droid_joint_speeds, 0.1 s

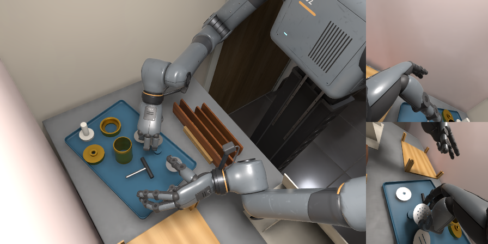R joints 12 24 -30 107 38 -68 -18, 518 -81 76, 0 0 -100, 58 82 0, 37, tips 16 18 123, 26 72 124, 6 69 123, -13 40 59. L joints 90 55 -139 106 -39 -56 -127, 586 86 197, 47 -80 -37, -86 -51 1, 96, tips 17 13 122, 29 -106 123, 6 -107 125, -13 -40 67. Torso joints 747. Base. Camera 723 312 832, -35 -45 -82, -87 47 12

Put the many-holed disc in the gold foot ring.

[0.09, 0.02, 0.28, 0.16, -0.21, -0.26, 0.56, 0.78, -0.001, -0.015, 0.002, -0.002, 0.014, 0.009, 0.000, 0.011, 0.009, 0.000, 0.000, 0.000, 0.00, 0.00, 0.00, -0.01, 0.00, 0.01, 0.01, 0.00, 0.000, 0.000, 0.000, 0.000, 0.000, 0.000, 0.000, 0.000, 0.000, 0.000, 0.000, 0.000, 0.000, 0.000, 0.000, 0.00]
